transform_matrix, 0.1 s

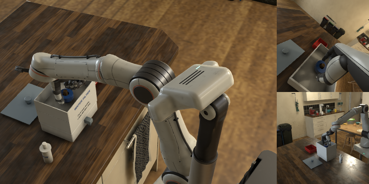R 642 -42 157, 1 0 -100, 35 -94 0, 38, tips 21 26 176, 22 107 178, 9 62 105, -14 57 93, -30 55 84. Base. Camera -265 636 1279, 44 -55 -71, -78 -63 0
matrix: 0.938 0.346 0.008 0.642 0.346 -0.938 0.003 -0.042 0.008 0.000 -1.000 0.157; gripper: 0.038; thumb: 0.021 0.026 0.176; index: 0.022 0.107 0.178; middle: 0.009 0.062 0.105; ring: -0.014 0.057 0.093; little: -0.030 0.055 0.084
base: 0.000 0.000 0.000

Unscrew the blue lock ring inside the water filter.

matrix: 0.998 -0.060 -0.006 0.643 -0.060 -0.998 -0.002 -0.041 -0.006 0.003 -1.000 0.157; thumb: 0.021 0.025 0.176; little: -0.030 0.056 0.085
